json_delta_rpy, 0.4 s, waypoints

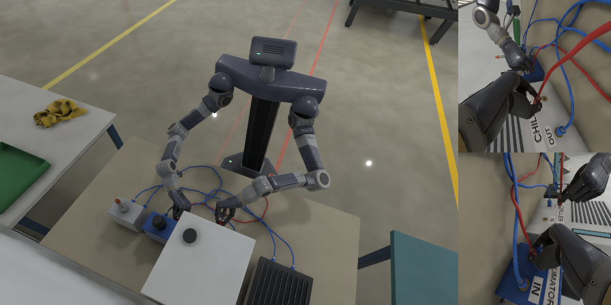R 694 -152 59, 74 0 -67, 0 100 0, 2, tips 15 35 124, 16 59 125, 7 45 63, -10 42 56, -22 41 51. L 645 30 105, 74 0 -67, 0 100 0, 4, tips 16 -33 124, 16 -59 126, 7 -45 62, -10 -43 55, -22 -42 51. Base. Camera 944 148 1058, -55 -19 -81, -37 93 4

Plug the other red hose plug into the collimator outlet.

{"right": {"position": {"x": 1.3, "y": -0.3, "z": 0.4}, "rotation": {"roll": -0.1, "pitch": 0.1, "yaw": 0.2}, "grip": 0.09, "thumb": {"thumb_x": 0.3, "thumb_y": -5.2, "thumb_z": 0.4}, "index": {"index_x": -0.1, "index_y": 3.5, "index_z": 0.1}, "middle": {"middle_x": 0.0, "middle_y": -0.1, "middle_z": 0.6}, "ring": {"ring_x": -0.5, "ring_y": -0.5, "ring_z": 0.5}, "little": {"little_x": 0.5, "little_y": -0.4, "little_z": 0.3}}, "left": {"position": {"x": 3.4, "y": -11.8, "z": 0.6}, "grip": 0.00, "thumb": {"thumb_x": 1.3, "thumb_y": -13.1, "thumb_z": -4.1}, "index": {"index_x": 2.4, "index_y": 12.8, "index_z": -4.2}, "middle": {"middle_x": 0.0, "middle_y": -0.1, "middle_z": 0.0}, "ring": {"ring_x": -0.1, "ring_y": -0.2, "ring_z": -0.4}, "little": {"little_x": 0.4, "little_y": 0.0, "little_z": 0.1}}, "base": {"forward": -0.3, "left": 0.1, "turn_left": 0.0}}
